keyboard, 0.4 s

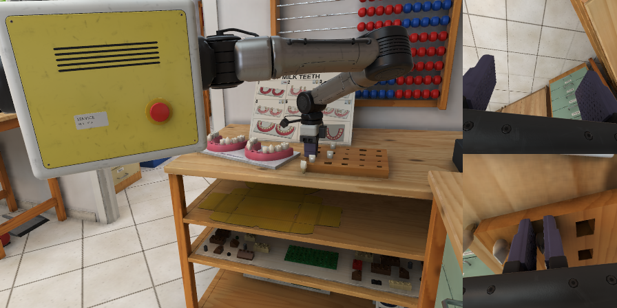R 246 375 1062, 0 100 0, 44 0 90, 13. L -403 55 1046, 0 100 0, 93 0 36, 94. Base. Camera 1196, -2 32 95, 100 6 0

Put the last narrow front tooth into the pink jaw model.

R> r17 x6
